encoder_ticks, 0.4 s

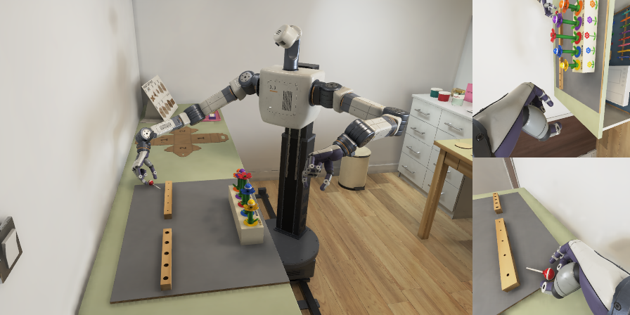R joints 43 45 -33 53 91 -56 -4, 660 -387 41, -5 58 -81, 100 -4 -9, 26, tips 15 18 124, 15 75 126, 6 44 74, -10 40 66, -21 39 59. L joints 77 68 -70 80 111 -46 -92, 680 418 276, 70 15 -70, -22 98 -1, 23, tips 15 -21 124, 15 -73 125, 7 -44 74, -10 -40 66, -21 -39 59. Torso joints 713. Base. Camera 1625 765 806, -75 -52 -41, -57 82 1
2532,2556,1672,2650,3083,1414,1999,26,15,18,124,15,75,126,6,44,74,-10,40,66,-21,39,59,2923,2817,1252,2954,3308,1524,1001,23,15,-21,124,15,-73,125,7,-44,74,-10,-40,66,-21,-39,59,713,0,0,2048

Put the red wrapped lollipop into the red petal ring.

2535,2549,1652,2624,3105,1431,1972,16,15,25,125,15,67,126,6,44,74,-10,40,65,-21,39,59,2923,2817,1252,2954,3308,1524,1000,23,16,-21,124,15,-73,125,7,-44,74,-10,-40,66,-22,-40,59,713,0,0,2048
